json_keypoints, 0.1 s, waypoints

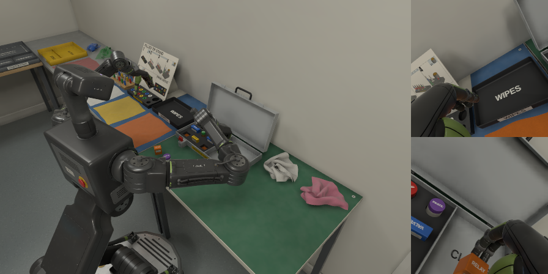R 530 -189 108, 0 -1 -100, 96 -27 0, 23, tips 15 28 124, 24 67 125, 6 66 126, -10 42 56, -22 42 51. L 514 301 246, 0 0 -100, -100 0 0, 96, tips 15 12 123, 21 -106 124, 4 -106 125, -13 -107 122, -28 -104 102. Base. Camera -298 -767 937, 61 49 -62, 61 -79 -2
{"right": {"points": [529.9, -187.9, 227.5, 508.7, -183.1, 107.5, 550.4, -194.9, 107.5], "thumb": [15.2, 28.3, 124.3], "index": [23.6, 67.0, 125.2], "middle": [6.0, 66.2, 125.6], "ring": [-10.1, 42.1, 56.0], "little": [-21.9, 41.8, 50.7]}, "left": {"points": [514.4, 300.6, 366.2, 456.1, 300.6, 246.4, 572.1, 300.6, 246.1], "thumb": [15.0, 12.0, 123.1], "index": [21.1, -105.6, 124.2], "middle": [4.0, -106.2, 125.3], "ring": [-12.6, -106.9, 121.5], "little": [-28.2, -104.4, 102.2]}, "base": [0.0, 0.0, 0.000]}

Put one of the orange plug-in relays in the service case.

{"right": {"points": [533.5, -103.0, 215.4, 519.4, -100.9, 95.3, 548.4, -106.8, 95.4], "thumb": [16.0, 41.6, 120.6], "index": [22.9, 60.9, 123.7], "middle": [6.3, 59.1, 122.9], "ring": [-9.7, 40.9, 57.0], "little": [-20.8, 39.9, 52.1]}, "left": {"points": [514.3, 301.4, 365.9, 456.2, 301.4, 246.0, 572.2, 301.4, 245.9]}, "base": [0.1, -0.3, 0.000]}
